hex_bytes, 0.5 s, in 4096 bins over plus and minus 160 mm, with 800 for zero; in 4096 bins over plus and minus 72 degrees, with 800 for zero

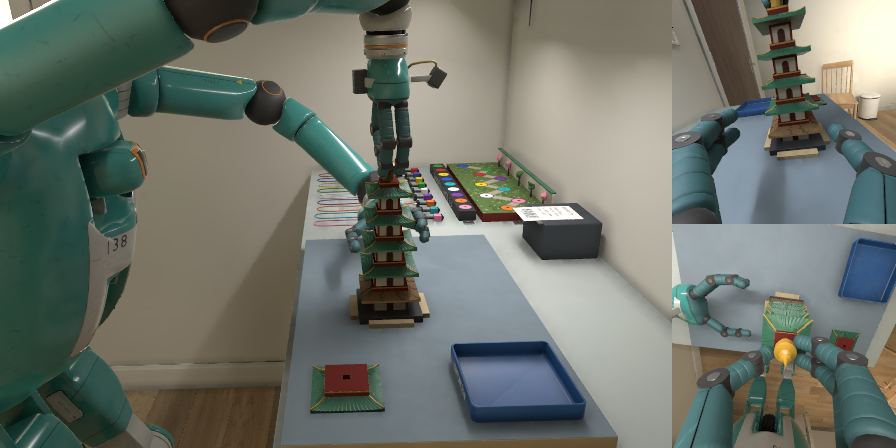R 67 208 782, 1 100 0, 19 0 -98, 21, tips 0 -19 145, 12 19 147, -12 19 147. L 78 365 879, 4 3 -100, -98 21 -3, 100, tips 0 59 146, 12 -58 147, -12 -58 147. Base. Camera 464, -1 36 93, 100 3 0

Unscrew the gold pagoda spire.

800800800800800800FE48008EA7A080074C7B98007517C680080080080080080033D800800800800800800800800800800800800
